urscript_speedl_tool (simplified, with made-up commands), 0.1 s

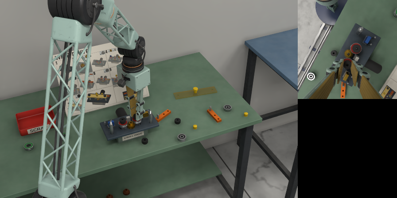R -98 1179 1424, 0 100 0, -68 0 73, 26. Base. Camera 1298, -2 61 79, 100 4 0

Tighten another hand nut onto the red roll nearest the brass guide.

speedl(in_tool([0.000, 0.000, 0.000, 0.00, 0.00, 1.55]), a=5)
rq_move(255)
set_base([0.000, 0.000, 0.00])
